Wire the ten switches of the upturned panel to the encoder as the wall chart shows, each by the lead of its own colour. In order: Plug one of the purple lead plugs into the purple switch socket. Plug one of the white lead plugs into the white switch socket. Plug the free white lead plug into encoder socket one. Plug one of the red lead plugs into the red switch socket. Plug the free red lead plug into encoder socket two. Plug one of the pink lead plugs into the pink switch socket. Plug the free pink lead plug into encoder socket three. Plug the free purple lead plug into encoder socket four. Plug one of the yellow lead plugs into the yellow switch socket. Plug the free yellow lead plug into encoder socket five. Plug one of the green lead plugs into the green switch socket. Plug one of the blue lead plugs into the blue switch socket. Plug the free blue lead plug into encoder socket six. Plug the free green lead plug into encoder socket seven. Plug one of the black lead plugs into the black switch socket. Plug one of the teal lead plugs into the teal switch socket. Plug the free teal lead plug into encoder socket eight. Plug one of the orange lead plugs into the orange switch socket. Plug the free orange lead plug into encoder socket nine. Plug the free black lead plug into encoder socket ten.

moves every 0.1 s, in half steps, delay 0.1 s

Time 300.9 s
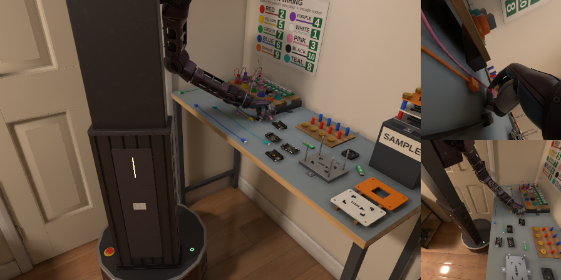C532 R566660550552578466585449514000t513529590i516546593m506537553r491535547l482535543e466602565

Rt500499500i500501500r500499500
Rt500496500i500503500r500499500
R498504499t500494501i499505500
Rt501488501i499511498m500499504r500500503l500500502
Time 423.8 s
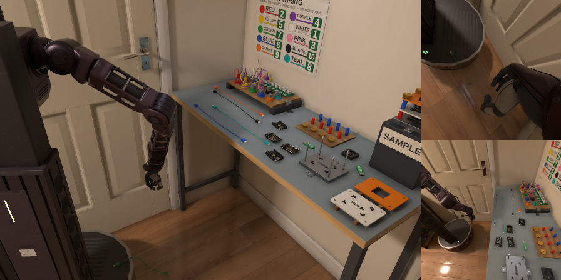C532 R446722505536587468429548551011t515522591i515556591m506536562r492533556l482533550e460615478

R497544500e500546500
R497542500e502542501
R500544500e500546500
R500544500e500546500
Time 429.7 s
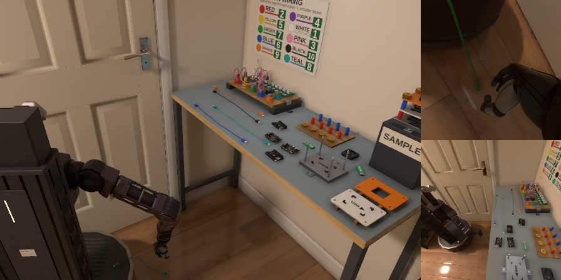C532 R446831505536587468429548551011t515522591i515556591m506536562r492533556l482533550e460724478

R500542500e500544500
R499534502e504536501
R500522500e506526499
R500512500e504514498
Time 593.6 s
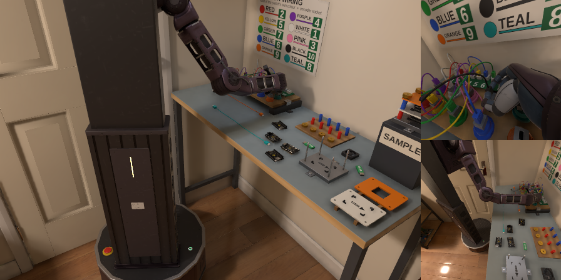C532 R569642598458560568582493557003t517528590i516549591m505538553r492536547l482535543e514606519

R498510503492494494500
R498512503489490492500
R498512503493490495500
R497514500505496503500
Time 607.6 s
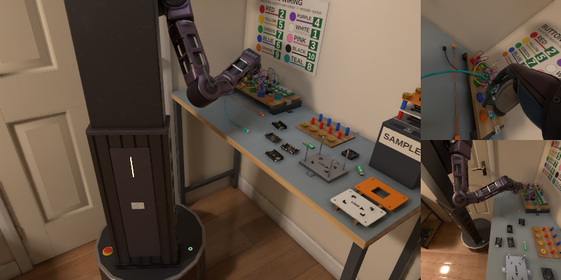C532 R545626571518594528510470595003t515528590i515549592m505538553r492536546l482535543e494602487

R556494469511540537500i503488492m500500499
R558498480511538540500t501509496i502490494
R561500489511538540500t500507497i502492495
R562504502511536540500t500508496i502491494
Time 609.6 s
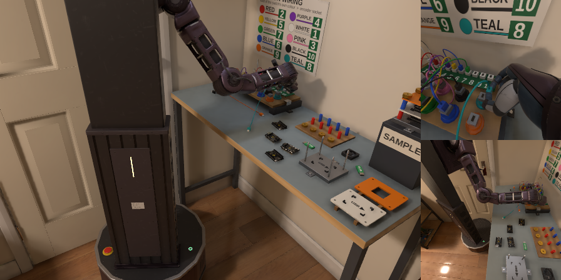C532 R579639581467578553586502550003t515527590i515549592m505538552r492537546l481536543e515605514

R494506505496500495500
R489504512
R487500515497500498500
R488498514498500499500
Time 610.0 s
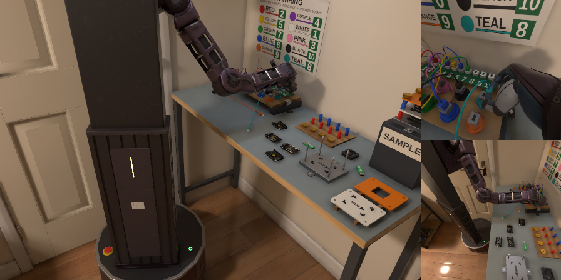C532 R578640582469579552586501551003t515527591i515549592m505538552r492537546l481536543e514605514

R491500509
R495500507
hold
hold
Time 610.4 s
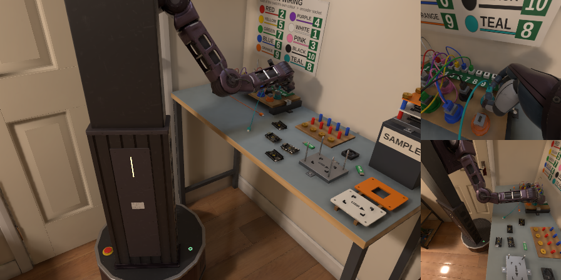C532 R577640584469580551586501551003t515527591i515549592m505538552r492537546l481536543e513606514

hold
R499500502508494503500
R498500503514490505500
R500504503512492504500
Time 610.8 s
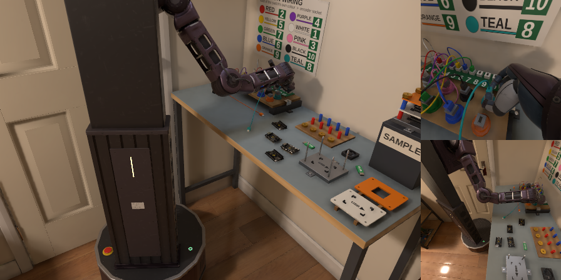C532 R577640584466578553585501553003t515527591i515549592m505538552r492537546l481536543e514606514

R499506502
R497506500502498501500
R497506500500496500500
R499506502498492499500t500510496i502490494m500500501
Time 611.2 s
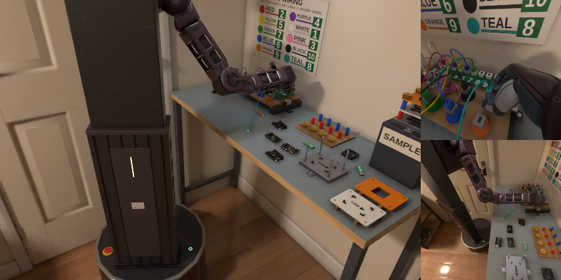C532 R577641584464575555583500555003t515527591i515549592m505538552r492537546l481536543e515605516

R498506503497488498500t500512495i503488493
R498506503495486497500t500513494i503487492
R498506503495488497500t500515492i503485490
R496508502495496497500t500517491i503484489
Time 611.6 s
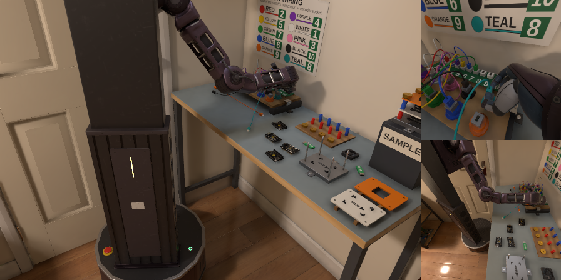C532 R577642584461577551579499562003t516527590i515548592m505538553r492537546l481536543e517604517

R495508504494502498500t501519490i504483488
hold
hold
hold
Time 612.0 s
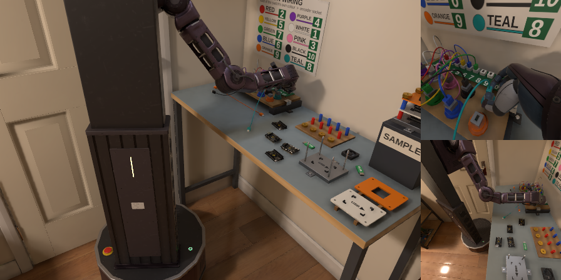C532 R577642585462578549579500562003t516527590i516549591m505538553r492537546l481536543e517604517

R496508502498508499500t501521487i504480485
R494508501497514500500t502524484i505478482
R493508503490514497500t502525483i505477481
R494508505483508493500i505477481
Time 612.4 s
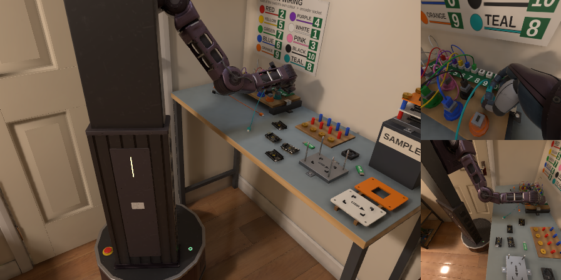C532 R577642584465579550582500557003t516527590i516549591m505538553r492537546l481536543e516605516

R494510505481500492500
R495510504489494495500
R496510502502496504500
R498512499515502510500
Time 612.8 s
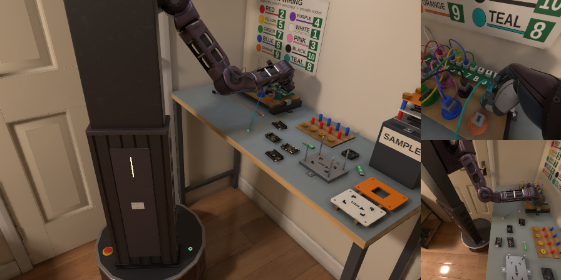C532 R577642585469585543582501557003t516528590i516549592m505538553r492537546l481536543e516604515

R497512498518510513500
R496512499514514508500
R496510502503510502500
R495510504494502498500
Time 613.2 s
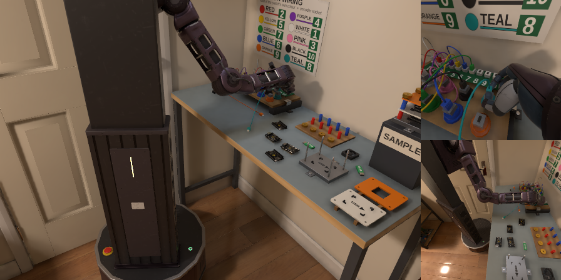C532 R577642584467577554586500552003t516528590i516549592m505538553r492537546l481536543e514606516

R495510504492498497500
hold
R496510502497500500500
hold
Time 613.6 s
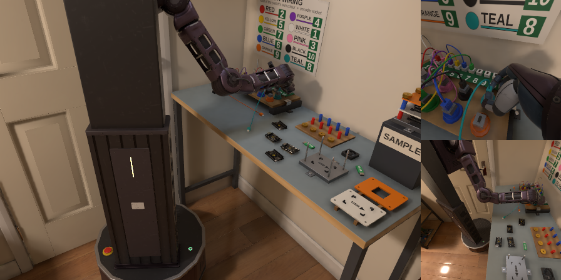C532 R577642584468580552585500552003t516528590i516549592m505538553r492537546l481536543e514606515

hold
R496510502497496500500
R495508504496492499500
R495510504491488496500
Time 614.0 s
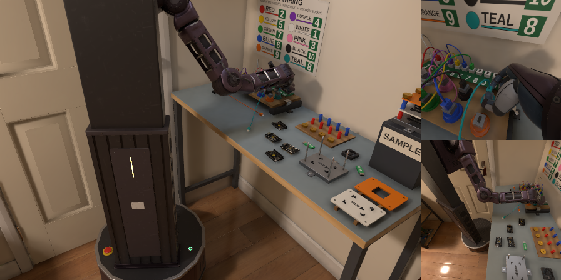C532 R577642584467580550585501553003t516528591i516549592m505538553r492537546l481536543e515605515

R494510505484486491500
R494510505483486490500
R495510504489490495500
R496512502502496504500
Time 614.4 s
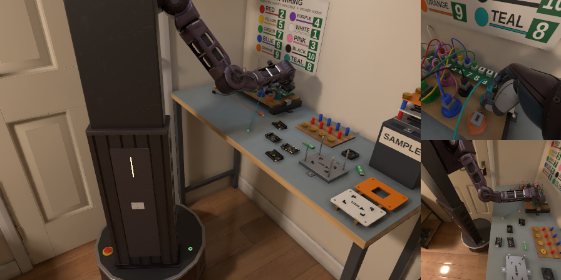C532 R577643585468586541580501560003t516528591i516549592m505538553r492537546l481536543e517603515

R497512500515502510500
R498514499518510513500
R496514499512514511500
R496510502502510504500
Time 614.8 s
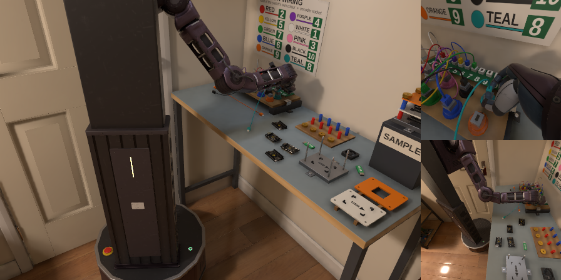C532 R577643584465580549582501558003t516528591i516549592m505538553r492537546l481536543e517604516

R495506504495502497500
R495506504493498495500
hold
hold
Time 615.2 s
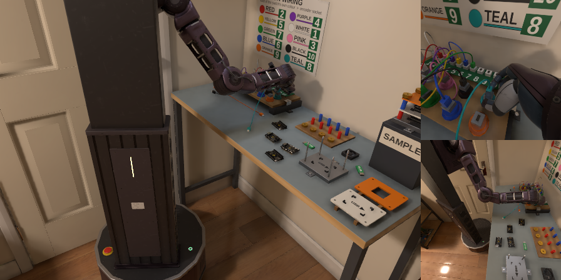C532 R577643584467581549583501556003t516528591i516549592m505538553r492537546l481536543e516605516

R496504502t500520488i504481487
R497500500t500507497i501493497
Rt500499500i500501500
R497500500t500496500i500503500
Ri500504500
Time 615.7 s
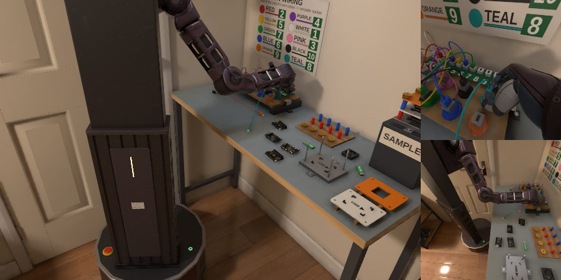C532 R577643584466581548583501556004t516527591i515549592m505538553r492537546l481536543e516604515

R500498500
R503496495i500502500m500499501r500499501l500499501
R508490489t499499500i499502500m500499504r500497503l500499502
R513482478t499500500m500500505r500499504l500499503
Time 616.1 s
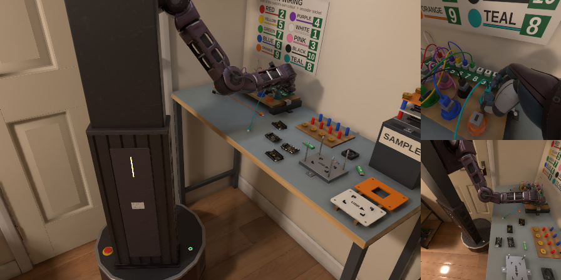C532 R578643584466581548583501556009t516524591i515553592m505538553r492536547l481535543e516604515

R518472468500500497500t499498500i499503500m500500505r500499506l501498505
R515468464499504487500m500500505l501499503
R510466465496508475500m500499504r500499504
R500472468494512464500m500499503l500500501
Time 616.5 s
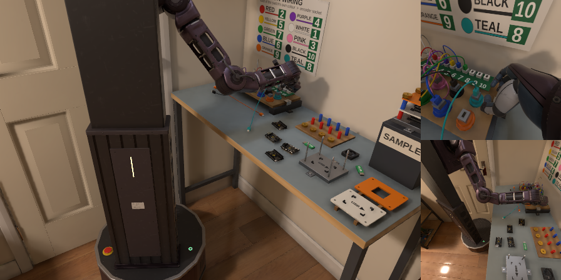C532 R581638577472583548584497555011t515522591i514556592m505537560r492534553l482533547e517602511

R494480471492518455500r500500502
R486490471493522451500l500500501e422538482
R484494471491526450500r500500501l500500501e411546498
R481498472492530453500e403548520
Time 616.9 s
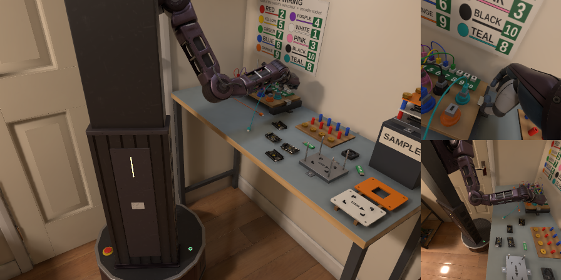C532 R581634571504589545585473545012t515522591i514556592m505536562r492534555l482533548e506607505

R478502472491534457500e395550541
R472506470489538463500l501500501e391548565
R469508468488542469500e393540579
R466508469485548477500e397530601
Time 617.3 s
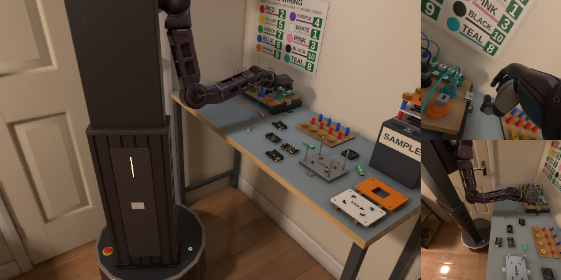C532 R578634564540586533583451526012t515522591i514556592m505536562r492534555l482533549e485617511

R466510469482550487500e405516627
R463512469481552499500e421502643
R462514471478552507500
R464512472477550515500
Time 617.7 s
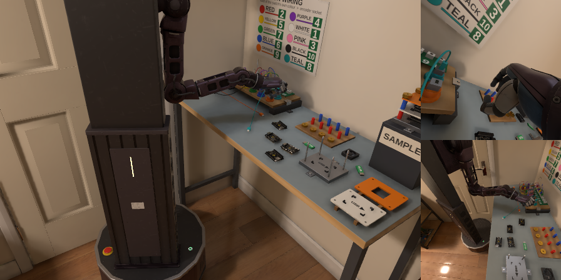C532 R572636556553585507585447503012t515522591i514556592m505536562r492534555l482533550e466620534

R464512472475548522500
R464512472474544526500
R464512472475542529500e505456614
R464512472474542530500e518444620
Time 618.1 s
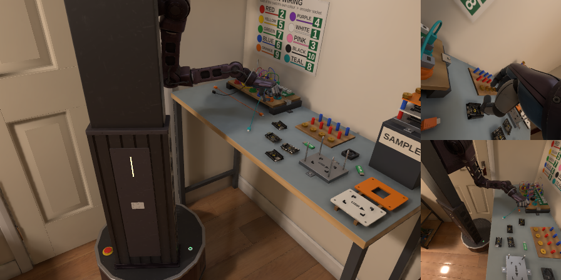C532 R564639549538590477589458484012t515522591i514556592m505536562r492534555l482533550e460615558

R462514473473540535500e531434620
R462516473473536538500e541432605
R459518471472532539500e549434586
R457522467471530541500e551442566
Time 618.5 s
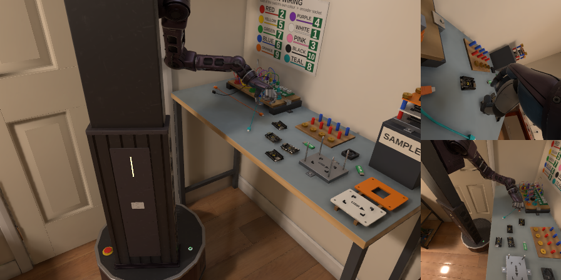C532 R556641542508589454591475467012t515522591i514556592m505536562r492534555l482533550e464604580

R455524466471526541500e551454546
R455526466473522542500e546472525
R455530466474518540500e533496501
R457532467477514533500e519514487
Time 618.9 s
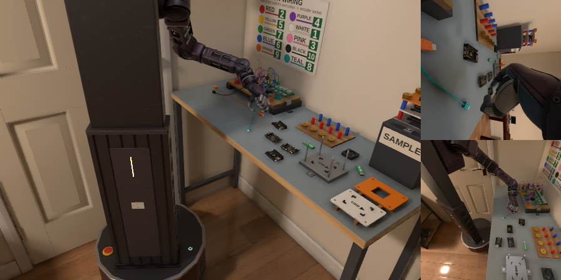C532 R546646534476576439589492455012t515522591i514556592m505536562r492534555l482533550e473595590

R463536469483508524500
R472538480490504515500
R482536487
R492522494
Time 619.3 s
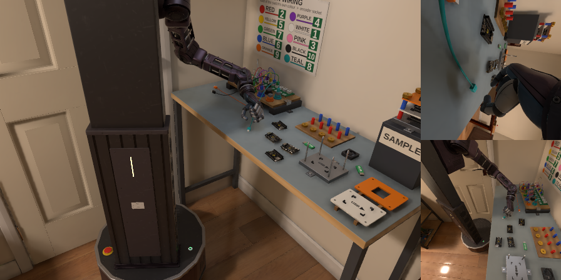C532 R539653529462564433587500451012t515522591i514556592m505536562r492534555l482533550e475598587

hold
R498500499
hold
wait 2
R499514502501500498500
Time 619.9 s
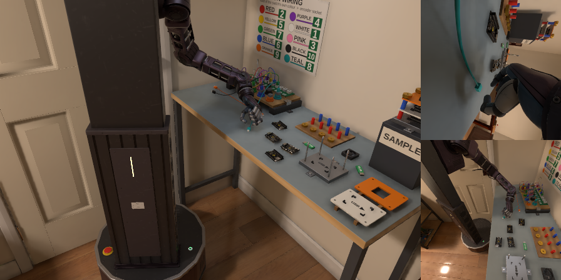C532 R539655528462564433587500451012t515522591i514556592m505536562r492534555l482533550e475600585

R500528500
R498532499
R498524499
R497514500
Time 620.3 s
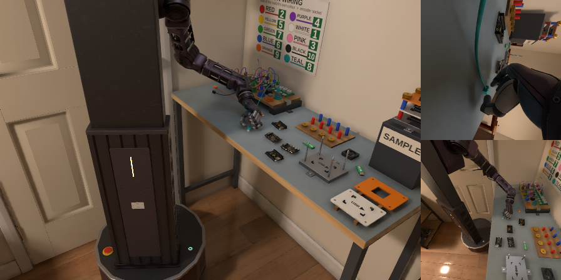C532 R539660528462564433587500451012t515522591i514556592m505536562r492534555l482533550e475602583

R500506500
R500502500
R498502499t500501500
hold
Rt501505500i501495500
hold
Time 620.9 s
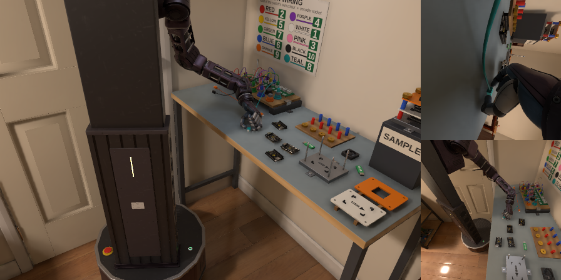C532 R539661528462564433587500451011t514522591i514556592m505536562r492534555l482533550e475603582

Ri501495500
Ri501494500
Rt500502500
Rt500497500i500494500
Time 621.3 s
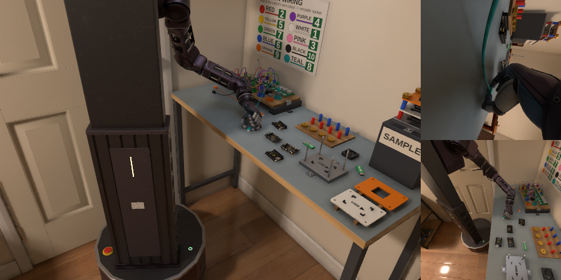C532 R539661528462564433587500451005t514527591i515551592m505536562r492534555l482533550e475603582

Rt500501499i500496498
Rt501509495i502490494m500500498r500500498l500500499
Rt502517491i503486490m500500497l500500498
Rt502517491i503485490r500500497
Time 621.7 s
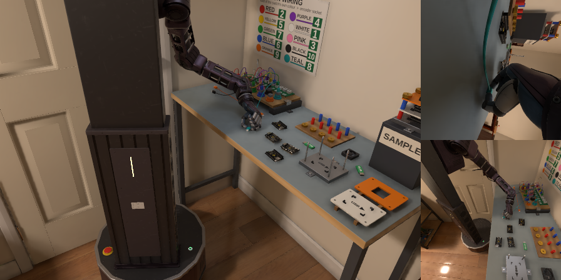C532 R539661528462564433587500451003t514527590i515549592m505536561r492534555l482533549e475603582

Rt503517491i504483489m500500497l500500498
Rt502517491m500500497r500500498l501500498
Rr500500498
Rm500500497r500500498l500500498
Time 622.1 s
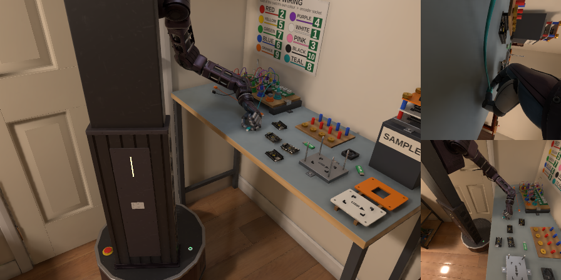C532 R539661528462564433587500451002t515528590i515549592m506537557r492534552l482533547e475603582

R497502500
R497498500i504482488m500500498r500500498l500500498
R502484501502502497500
R506464502506502492500t502515492i504484489m500501498r500500498l500501498
R519444504513502482500t501510495i502488493r500501498e502470531
